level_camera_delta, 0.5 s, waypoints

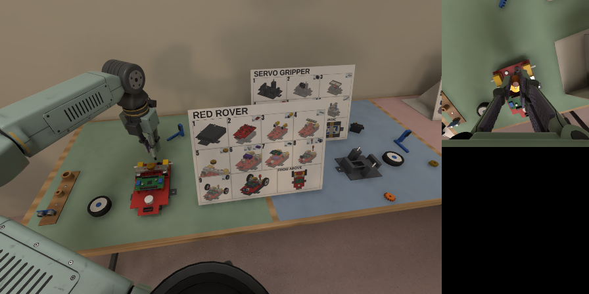R -226 448 443, 0 100 3, 98 1 -22, 16. Base. Head -8 45. Camera 573, 0 71 71, 100 0 0

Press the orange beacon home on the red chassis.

R504505501497500498491 B500500500
